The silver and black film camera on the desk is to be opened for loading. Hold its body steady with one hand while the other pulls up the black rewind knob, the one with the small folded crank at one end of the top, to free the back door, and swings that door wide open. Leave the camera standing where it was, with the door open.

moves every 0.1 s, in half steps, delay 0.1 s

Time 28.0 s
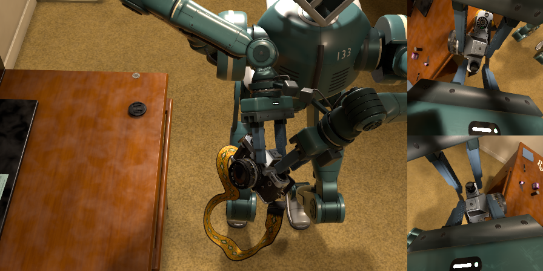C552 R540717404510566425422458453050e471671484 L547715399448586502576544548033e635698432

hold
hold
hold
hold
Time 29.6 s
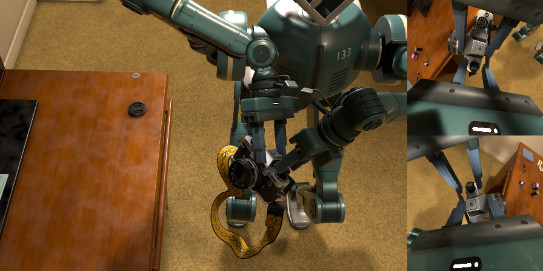C552 R540717404510566425422458453050e471671484 L547715399448586502576544548033e635698432

hold
hold
hold
hold
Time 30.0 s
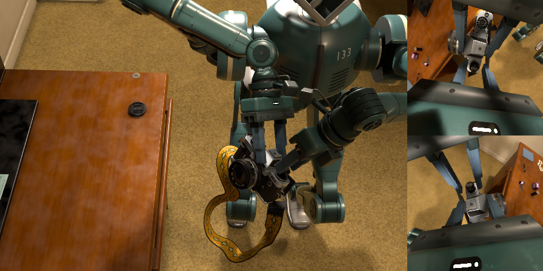C552 R540717404510566425422458453050e471671484 L547715399448586502576544548033e635698432

hold
hold
hold
hold
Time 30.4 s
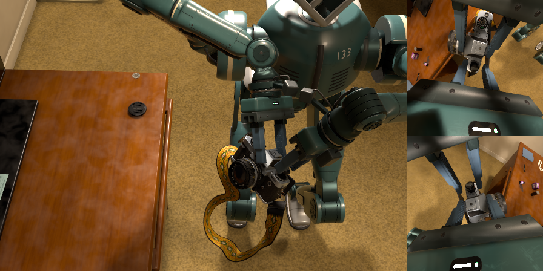C552 R540717404510566425422458453050e471671484 L547715399448586502576544548033e635698432

hold
hold
hold
hold
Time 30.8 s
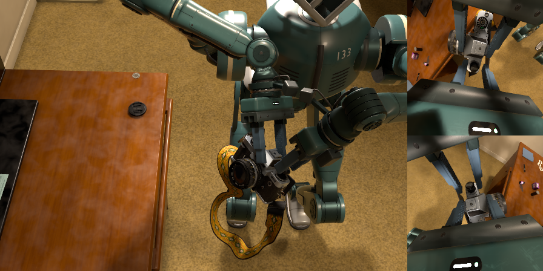C552 R540717404510566425422458453050e471671484 L547715399448586502576544548033e635698432

hold
hold
hold
hold
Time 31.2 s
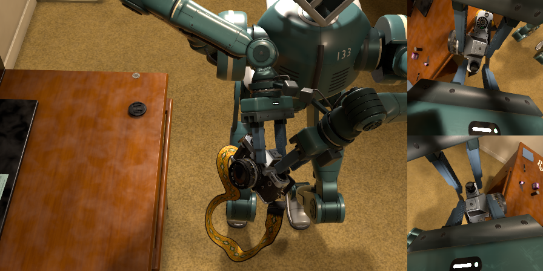C552 R540717404510566425422458453050e471671484 L547715399448586502576544548033e635698432

hold
hold
L515504477506502504500
L530508458513506509500
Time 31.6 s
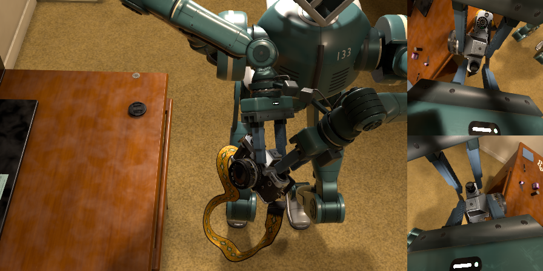C552 R540717404510566425422458453050e471671484 L547715399448586502576544548033e635698432

R500498500 L542522462519510513500
L543534482521514515500
L536544498523514515500
L525548511523514515500
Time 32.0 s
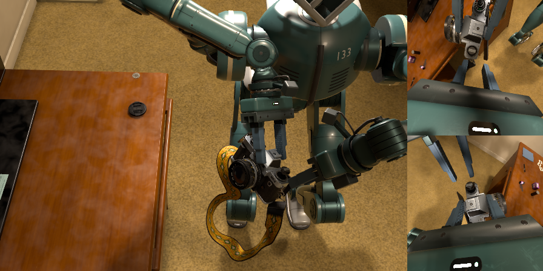C552 R540717404510566425422458453050e471671484 L554720393442580516575545548033e638706429

L509544516521512513500
L499534516515508509500
L489522517508504504500
L485514517
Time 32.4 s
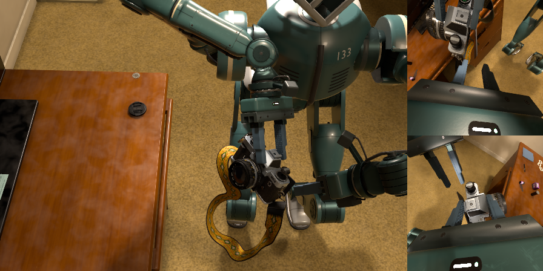C552 R540717404510566425422458453050e471671484 L557729395437570532575545549033e642717427

L485510515
L491508513e506498502
L501508516502498502500
L511508523502494502500
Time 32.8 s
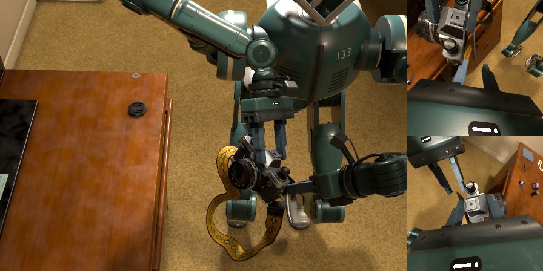C552 R540717404510566425422458453050e471671484 L554732398437570533575544549033e642717427

L520516539506488502500
L523520555508482504500
L526524571510478505500
L529526581512474505500
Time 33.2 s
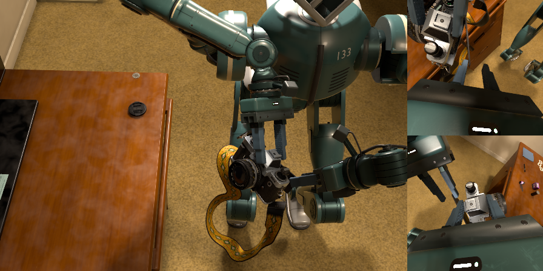C552 R540717404510566425422458453050e471671484 L557735406433568530570544556033e653720428

L521526591514472505500
R500496502498500502500 L511522594514472505500e574502536
L495516596514472505500
L483510595514472505500
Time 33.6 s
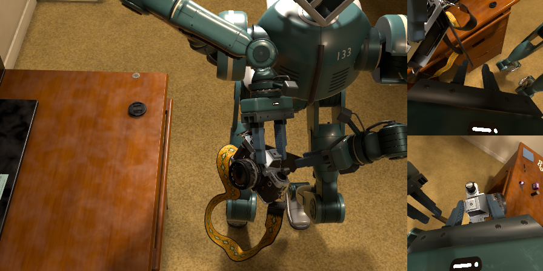C552 R540717404510566425422458453050e471671484 L561740426424562520553540575033e673723437

L469502592514472505500
L457496587514472505500
L444488577514472505500
L438484568514472505500
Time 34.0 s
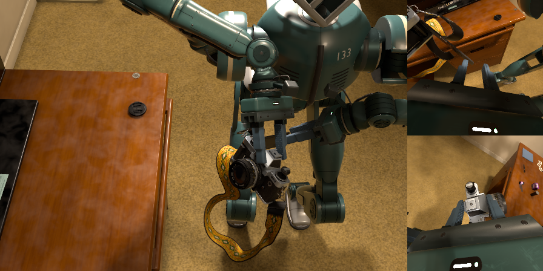C552 R540717404510565425422458453050e471671484 L555741442419558511537535586033e674717438

L439482553512476505500
L444480541510480505500
R500496500 L453482527510484503500
L467486516506486502500
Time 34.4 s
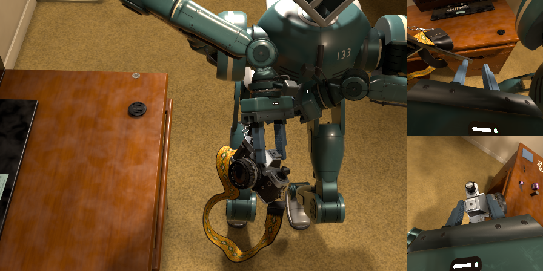C552 R540717404510566425422458453050e471671484 L542737454416554502520529594033e661701436

L492486508504492502500
R500496502 L519482511
L551468513
L569456518
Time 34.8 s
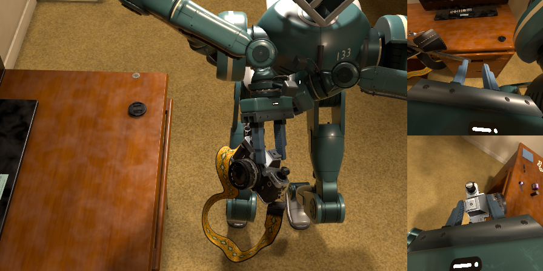C552 R540717403510565425422458453050e471671484 L540734457415553498514525596033e657699436

L553466515
L522486507
hold
hold
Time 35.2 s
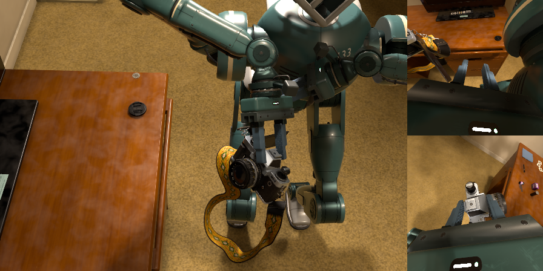C552 R540717404510565425422458453050e471671484 L550727460415553498514525596033e668698441

hold
hold
hold
hold
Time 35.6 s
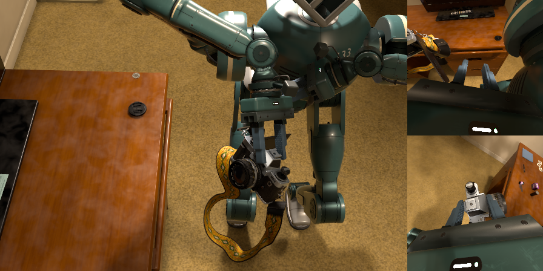C552 R540717404510565425422458453050e471671484 L550727459415553498514525596033e668698441

hold
R480496509498506498500 L540488492
R459496516498516494500 L577474482
R437492526495526490500 L589468479e595542553
R420492531495532488500 L577474482
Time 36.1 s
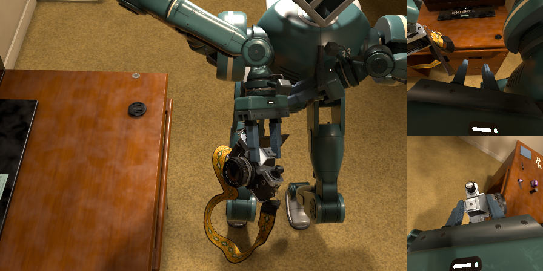C552 R536717405508565424419460457050e468673487 L557725458415553498514525596033e677702445

R408494535495534488500 L561480485
R404494533495536488500e445556547 L545484489
R398492532495536486500e442570543 L526490495
R392494530495536486500
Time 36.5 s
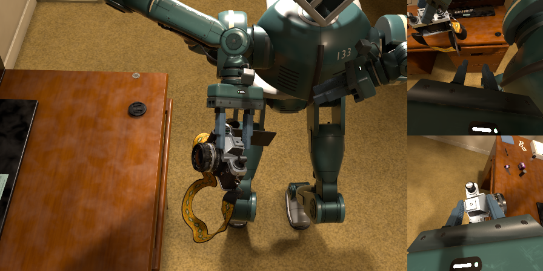C552 R517716412495562422408467479050e458681497 L571720454415553498514525596033e690709454

R387494528495536486500
R387492528495536488500 L500502500
R390490534495534488500
R392490546495534488500
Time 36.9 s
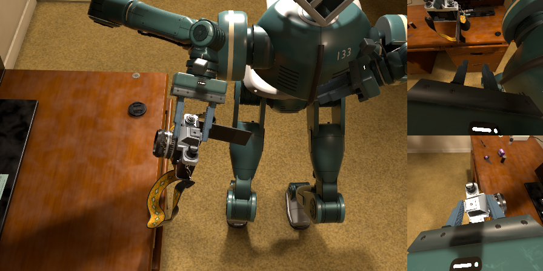C552 R491715419480562424403478508050e444706506 L572720454415553498514525596033e691709455

R399492560493534488500
R410494567495530490500
R433494556496524492500
R454496541498518494500
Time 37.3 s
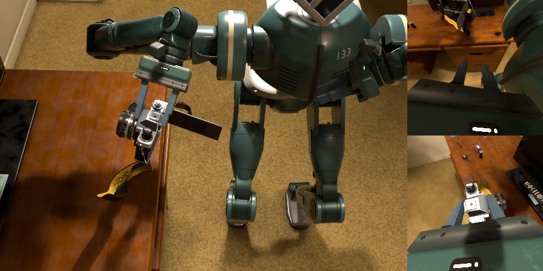C552 R471715431469562428405487529050e441732502 L572720454415553498514525596033e691709455

R468496532498514496500e502528502
R470496530498512496500e501514520
R468496530500510496500e500508532
R470496532500512496500e500504534
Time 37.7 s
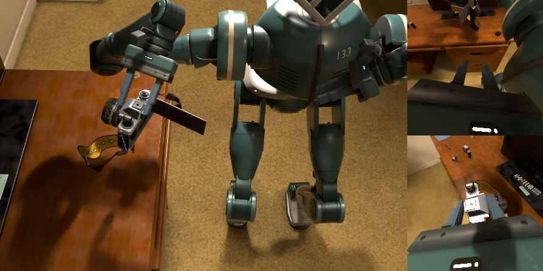C552 R463715438465563430408492539050e441737505 L572720454415553498514525596033e691710455

R472496534498514496500e502500536
R472494536498514496500e502500540
R472494536498514496500e502502542
R472494538498514494500e504502542
